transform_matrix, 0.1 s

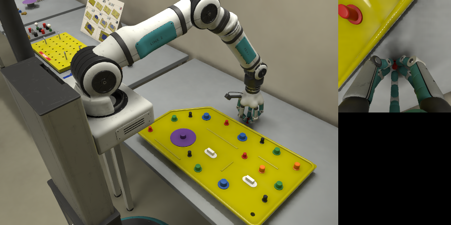R 662 -116 -13, 0 0 -100, 99 -13 0, 21, tips 0 -18 147, 18 -6 146, 11 15 147, -11 15 146, -18 -6 146. Base. Camera -239 -686 885, 48 60 -64, 75 -66 -6
matrix: 0.130 0.991 -0.003 0.662 0.991 -0.130 -0.002 -0.116 -0.002 -0.002 -1.000 -0.013; gripper: 0.021; thumb: 0.000 -0.018 0.147; index: 0.018 -0.006 0.146; middle: 0.011 0.015 0.147; ring: -0.011 0.015 0.146; little: -0.018 -0.006 0.146
base: 0.000 0.000 0.000

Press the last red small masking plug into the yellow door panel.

matrix: 0.130 0.992 0.001 0.661 0.992 -0.130 -0.002 -0.117 -0.002 0.001 -1.000 -0.020; gripper: 0.013; thumb: 0.000 -0.013 0.147; index: 0.014 -0.004 0.146; middle: 0.008 0.011 0.147; ring: -0.009 0.013 0.146; little: -0.014 -0.005 0.146
